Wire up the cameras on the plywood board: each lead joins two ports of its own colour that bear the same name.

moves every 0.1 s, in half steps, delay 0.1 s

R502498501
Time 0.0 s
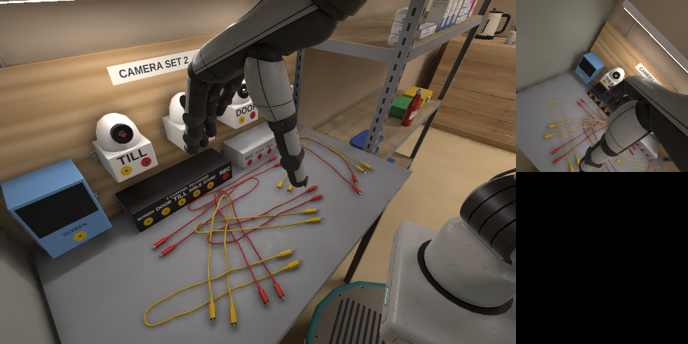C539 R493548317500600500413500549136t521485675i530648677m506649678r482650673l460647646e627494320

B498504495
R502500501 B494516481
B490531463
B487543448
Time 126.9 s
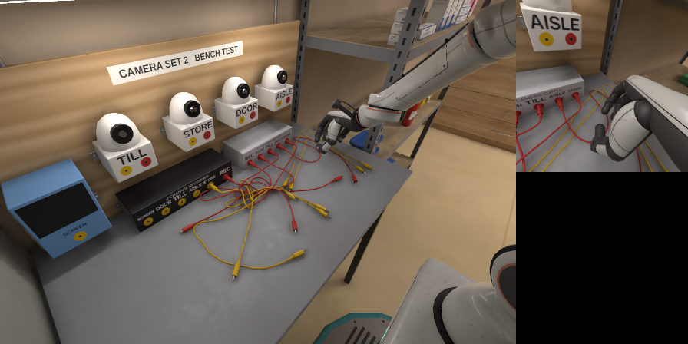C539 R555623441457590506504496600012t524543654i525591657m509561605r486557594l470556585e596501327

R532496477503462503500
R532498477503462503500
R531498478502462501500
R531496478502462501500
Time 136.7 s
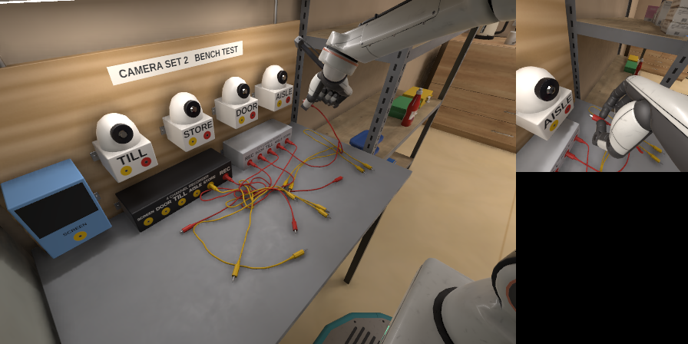C539 R541588450467588534567497574000t525552654i526577656m509564589r485561579l468560572e589496312

R477508522
R497498503502502501500
Rt504524486i505478485
Rt503520489i504481488m500500499r500501499l501500500
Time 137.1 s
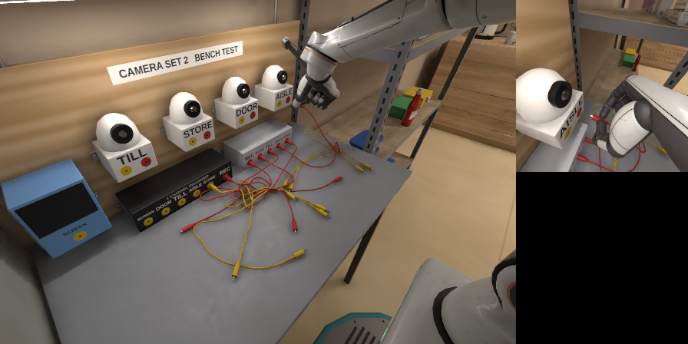C539 R536590454467588533571500571000t525552654i526577656m509564589r485561579l468560572e583500321

Rt502515492i503485491m500501497r500502498l500501498
Rt501511494i502489494m500501498l500501499
R504498498i502490494r500500499l501500500
Rm500499502r500499501l501499501
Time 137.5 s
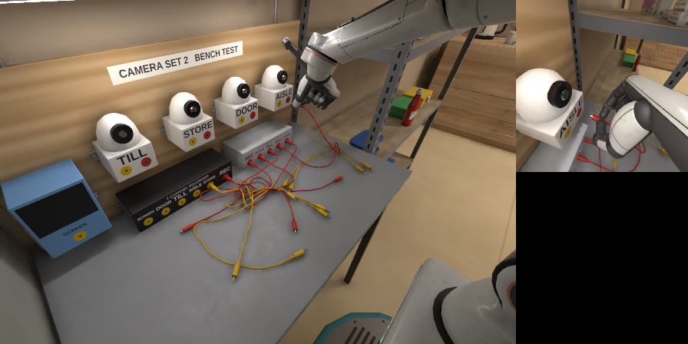C539 R536590454467588533571500571000t525552654i526577656m509565586r486562577l468561570e583500321

R503496500
hold
hold
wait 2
R496498505497498497500
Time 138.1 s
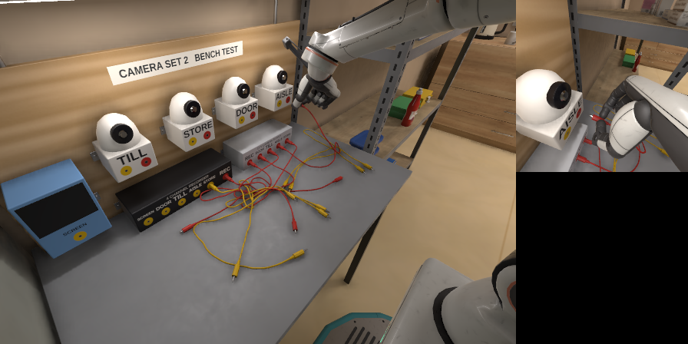C539 R537590455467588533571500571000t525552654i526578656m509564588r486561578l468560571e584500321

R488496511492498494500
R486496514492498491500
R486496511492498491500
R487498510m500500501r500500501l501500501
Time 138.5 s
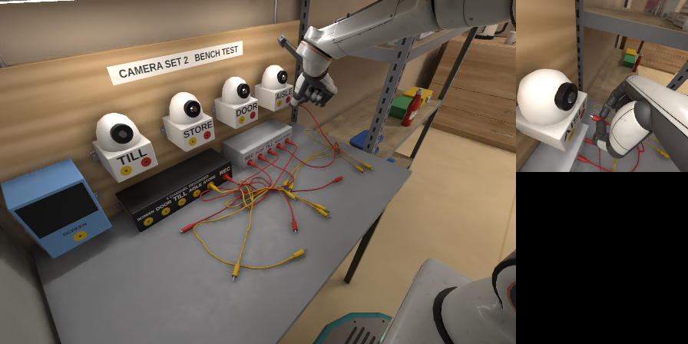C539 R535590457470591529570500572000t525552654i526578656m509564588r486561578l468560571e581502325

R490498510
R494496508
R495496506
hold
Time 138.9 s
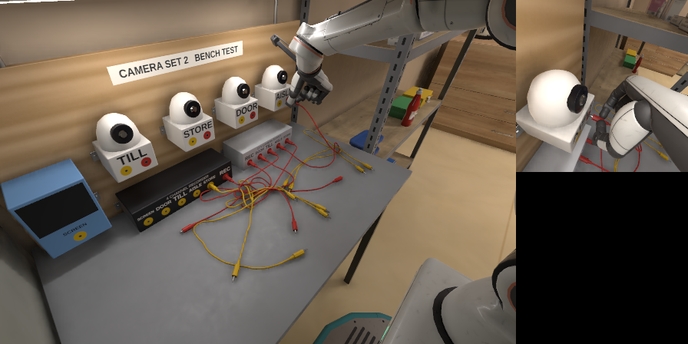C539 R532590459472592527569500572000t525552654i526578656m509564589r486561579l468560572e579504328

Rt502512494i502488493
Rt503515493i503486492
Rt503518491i503483490
Rt504520489i504481488
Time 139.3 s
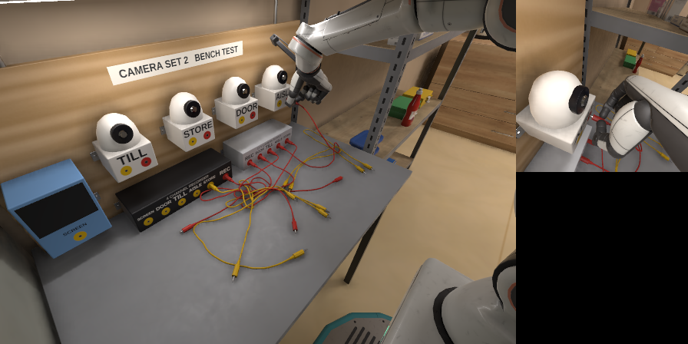C539 R532590459472592527569500572000t525552654i526578656m509564589r486561579l468560572e579505328

R497496500t504524486i503477484
R494492498t504525486i502476483
R497492497
Ri505476484
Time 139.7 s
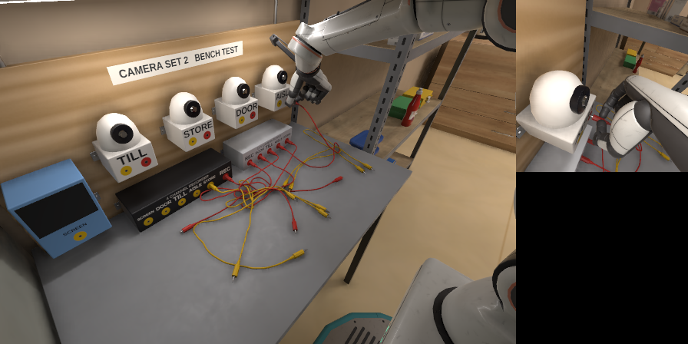C539 R532590459472592527569500572000t524552654i526578657m509564589r486561579l468560572e579505328

R500496500
R502500501
R503502503
R500500503
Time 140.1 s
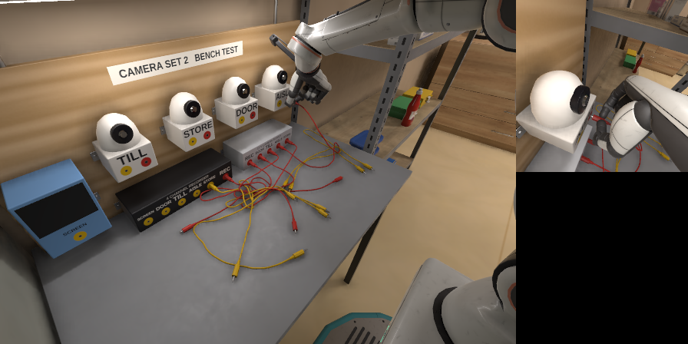C539 R532590459472592527569500572000t524552654i526578657m509564589r486561579l468560572e579505328

hold
R499496502
hold
R499496502
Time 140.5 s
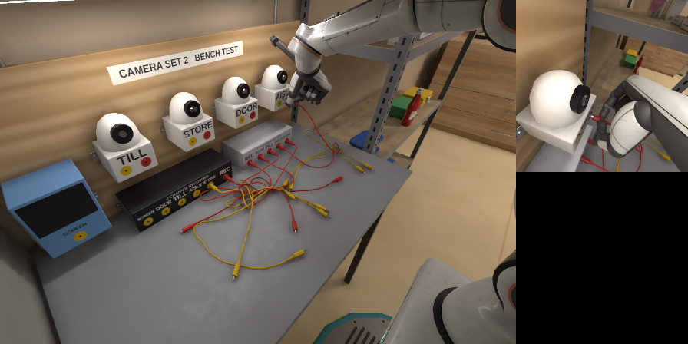C539 R532590459472592527569500572000t524552654i526578657m509564589r486561579l468560572e579505328

hold
hold
R494492501498504499500
R492490501497506497500
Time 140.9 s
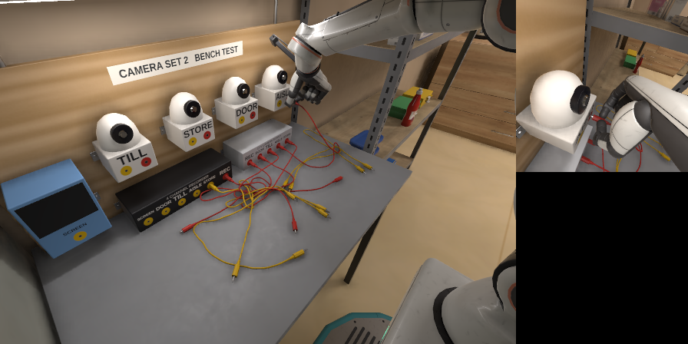C539 R532590460472592527570500572000t524552654i526578657m509564589r486561579l468560572e579505328

R491492505500502500500
R489494507505498504500
R486492507503500500500
R482490509497504495500t507524486
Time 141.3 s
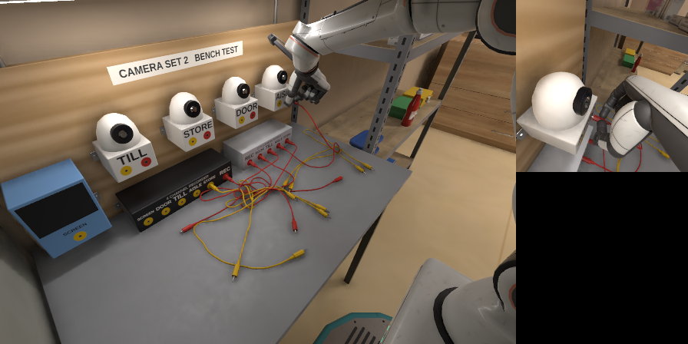C539 R531590460472592527571500571000t524553654i526578657m509564589r486561579l468560572e578506329

R485494509498502499500t504524485
R492498504505496504500
hold
hold
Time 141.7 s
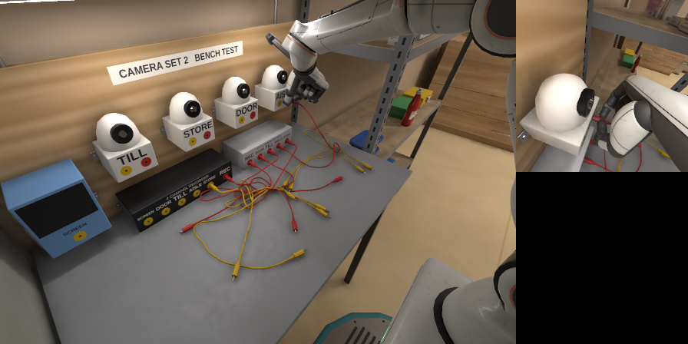C539 R530590461473592527571500570000t523553654i526578657m509564589r486561579l468560572e577506330

R492498504502498501500
hold
hold
R496498502t503519490i504481488
R501498498t501506497i501493497
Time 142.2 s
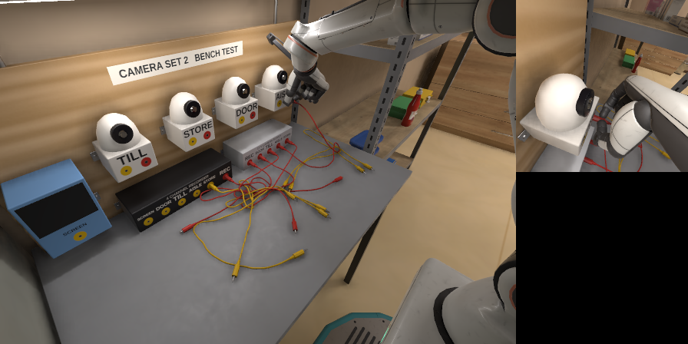C539 R530590461472592528571500570000t523553654i526578657m509564589r486561579l468560572e577506330

R501496498t500499500i500501500
R503496497500500500500t500499500
R510488488500502500500t500498500i500502500
R523478475500506500500t500497500i500502500
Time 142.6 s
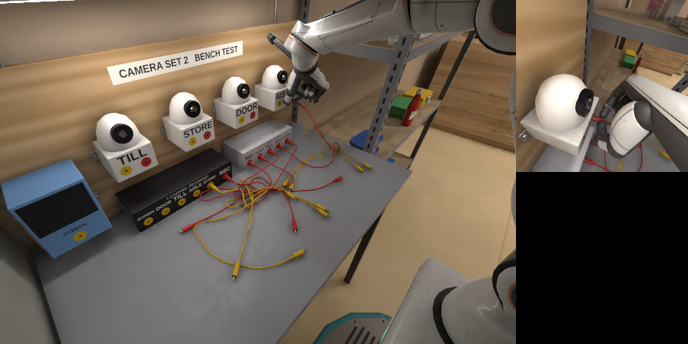C539 R530589461472592528571500571000t524551654i526579657m509564589r486561579l468560572e578506329

R536470462500516500500t500494500i499507500m500499503r500499502l500499502
R546474453500526500500t501492500i499509499m500499508r500500505l501496504
R545484449500534500500t501495500m500497510r500499506l501498504
R543494450500536500500m500499510r500499504l501498507
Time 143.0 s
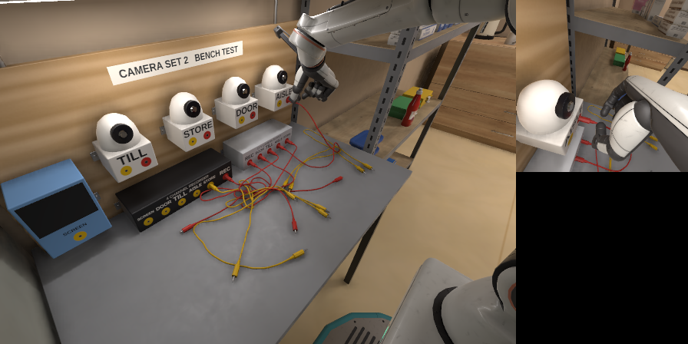C539 R538584453475592531578500562008t524545654i525586657m509563593r486561582l468558574e581501323

R539500452500538500500m500500507r500496506
R539504452500538500500m500500503r500497507l501500503
R532508454500536497500m500500503r500498505l501500502
R531512456498536499500r500500503l501500502
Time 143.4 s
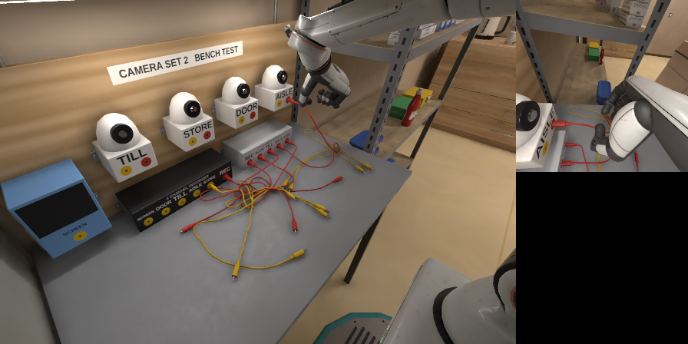C539 R547584443484591538592501538011t524543654i525590656m509562603r486557590l469556581e582499318

R527518458498538499500r500500502l500500503
R523520459498538499500l500500502
R516524459500538500500
R514526460501538498500
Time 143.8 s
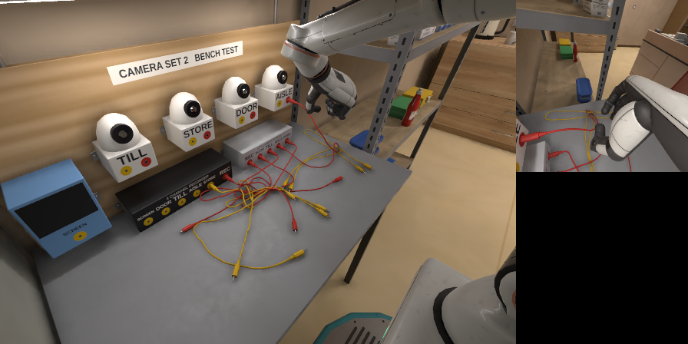C539 R553588434495591541599501511011t524543654i525590656m509561605r486557594l469556584e580500318

R509532461500538497500
R505534463498536499500
R502536466500536500500
R501536467500538500500
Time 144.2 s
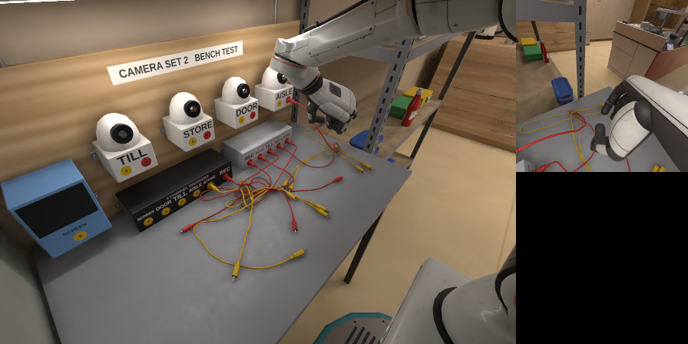C539 R555594426507591542599500483011t524543654i525590656m509561605r486557594l469556584e576503322

R499538466500538500500
R498540465500536500500
R497540466500536500500
R497542466498536499500
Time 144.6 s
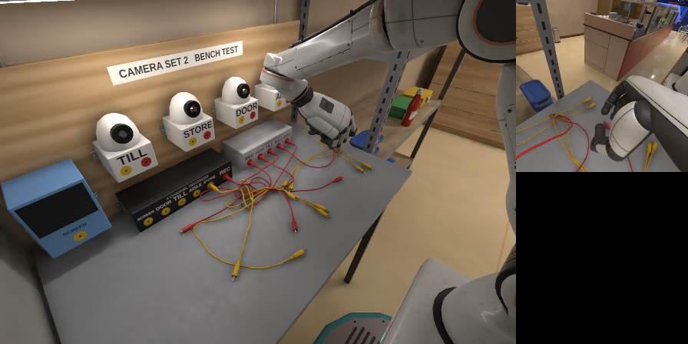C539 R556602418518590539590501456011t524543654i525590656m509561605r486557594l469556584e570508328

R499544466500536500500
R499546466500536500500
R501548464499536502500
R501556464499536502500
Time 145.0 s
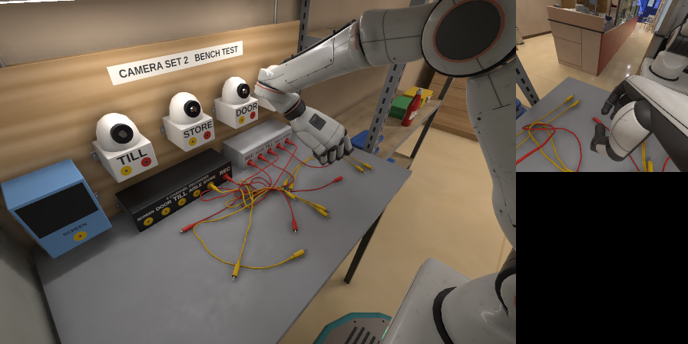C539 R555612411529590533574500433011t524543654i525590656m509561605r486557594l469556584e566513334

R507566469500532500500
R510570475500526500500
R509546486499516502500
hold
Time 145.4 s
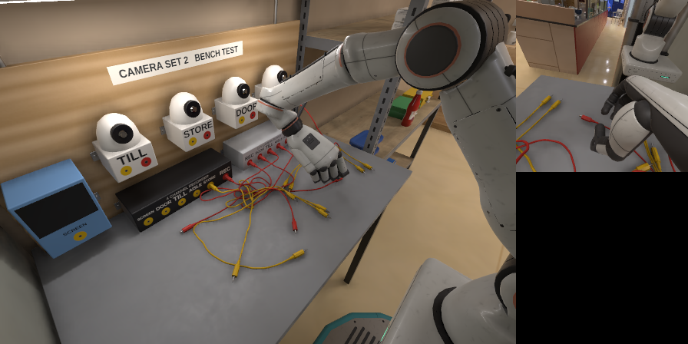C539 R556624404537589526558500418011t524543654i525590656m509561605r486557594l469556584e563520340

hold
hold
R519508505
R537518512
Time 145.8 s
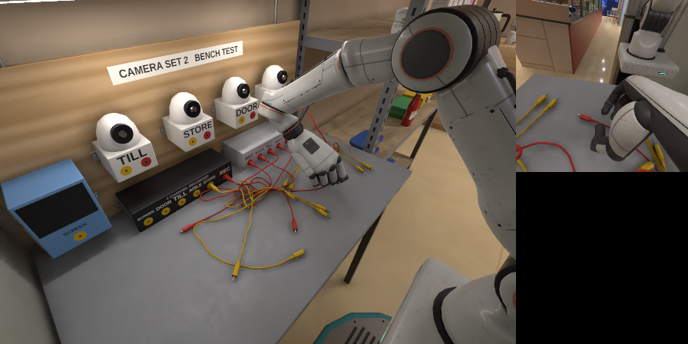C539 R557628403537590523554500416011t524543654i525590656m509561605r486557594l469556584e563521341

R543522514
R540520512502502501500
R525520507
R509520502
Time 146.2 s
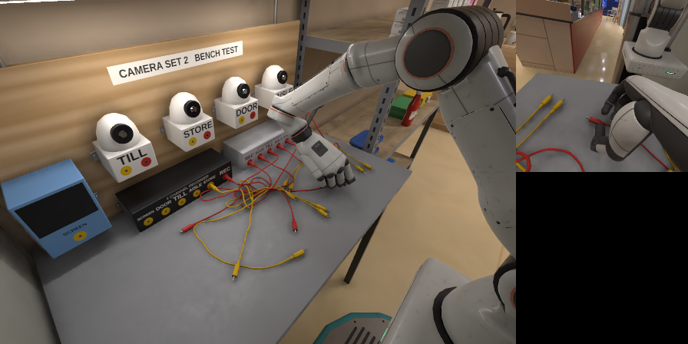C539 R565633406537590523553500415011t524543654i525590656m509561605r486557594l469556584e566521344

R500520500
R500516497
R501508498
hold
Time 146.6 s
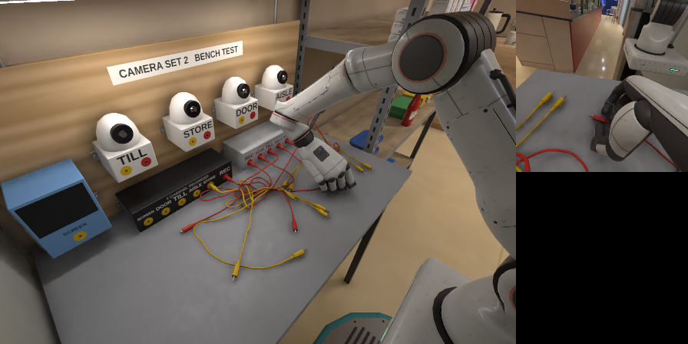C539 R566637406537590524553500415011t525543654i525590656m509561605r486557594l469556584e565523345

hold
Rt499504501i500496501
hold
Rt499504501i500496501
Rt499503500i500496500
